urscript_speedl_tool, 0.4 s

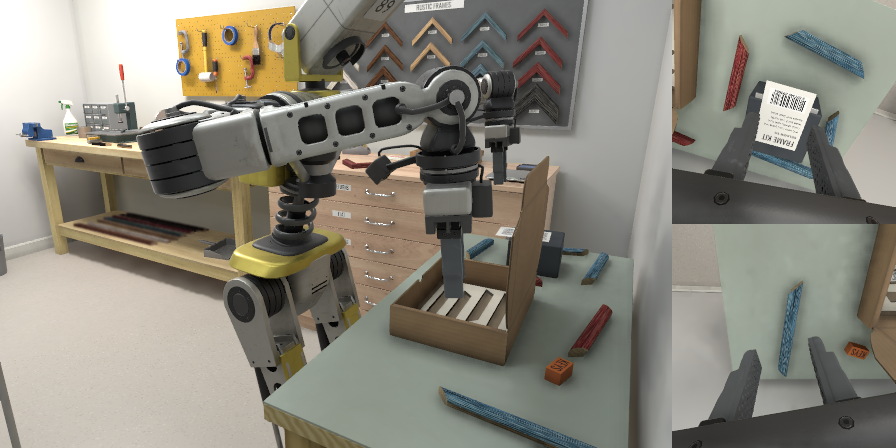R 139 222 516, 11 99 -1, 28 -2 96, 44. L 379 215 1076, 7 99 -11, 44 7 89, 44. Base. Camera 417, 0 29 96, 100 1 0

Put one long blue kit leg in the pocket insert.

speedl(in_tool([-0.136, -0.018, 0.194, 0.05, 0.18, 0.56]), a=5) # right
rq_move(154) # right
speedl(in_tool([0.081, 0.062, 0.129, -0.11, 0.10, -1.41]), a=5) # left
rq_move(154) # left
set_base([0.000, 0.000, 0.000])
